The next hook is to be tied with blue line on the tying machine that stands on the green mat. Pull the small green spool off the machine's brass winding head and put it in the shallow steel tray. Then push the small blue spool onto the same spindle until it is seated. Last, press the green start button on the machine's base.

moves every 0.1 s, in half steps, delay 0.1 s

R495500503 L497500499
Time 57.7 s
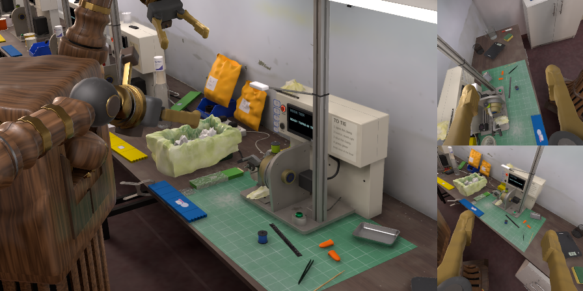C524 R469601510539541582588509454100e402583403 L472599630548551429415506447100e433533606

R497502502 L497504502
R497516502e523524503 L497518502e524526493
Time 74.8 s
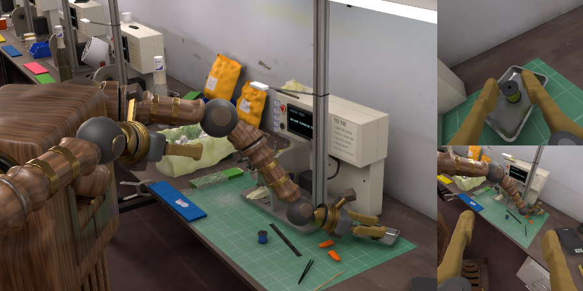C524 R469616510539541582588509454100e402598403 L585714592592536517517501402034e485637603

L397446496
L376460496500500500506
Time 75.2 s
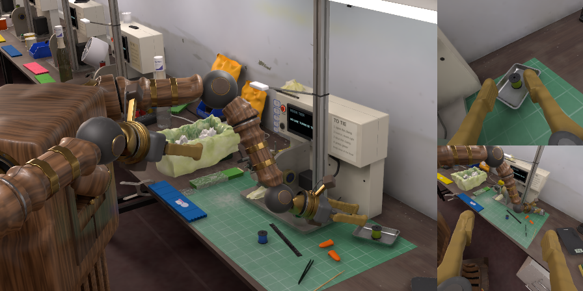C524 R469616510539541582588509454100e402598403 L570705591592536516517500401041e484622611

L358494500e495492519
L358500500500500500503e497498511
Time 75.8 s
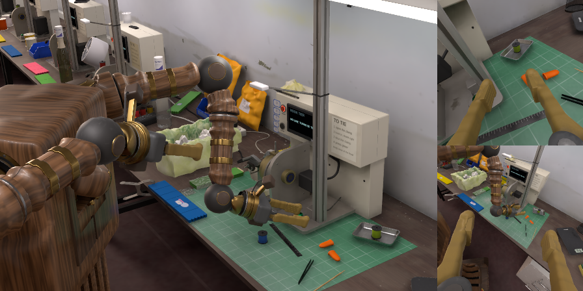C524 R469617510539541582588509454100e402598403 L534704591592536516517500401047e482617619

L364526508e495574512
L371530508e489586525
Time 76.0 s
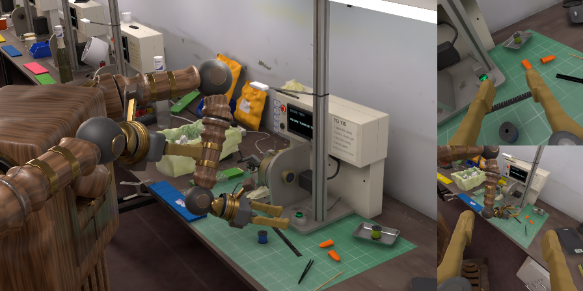C524 R469616510539541582588509454100e402598403 L523705591592536516517500401047e482620620

L397528508499498498500e484582529
L423522507e488560516
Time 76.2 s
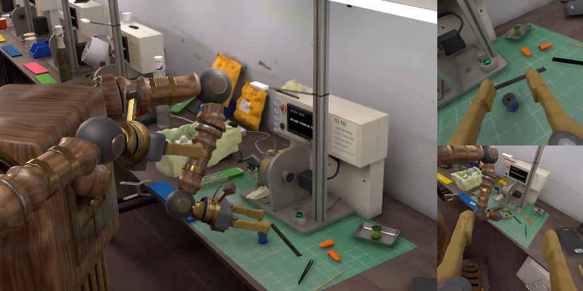C524 R469616510539541582588509454100e402598403 L511708592592536516517501401047e481627622

L456512504e492534507
L479506503
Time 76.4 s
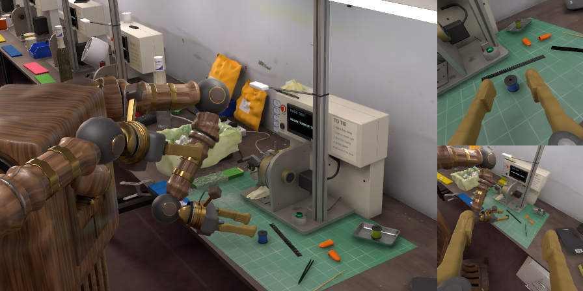C524 R469616510539541582588509454100e402598403 L504710592592536516518500402047e480634624

hold
hold
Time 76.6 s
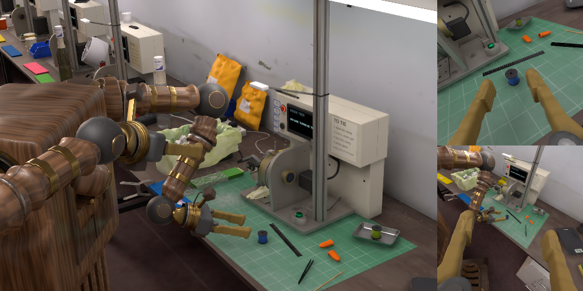C524 R469616510539541582588509454100e402597403 L502711593592536516518500402047e479636625

hold
hold
hold
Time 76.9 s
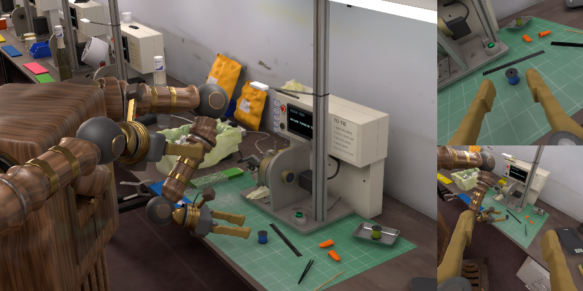C524 R469616510539541582588509454100e402597403 L502711593592536516518500402047e479636625

hold
L496500500
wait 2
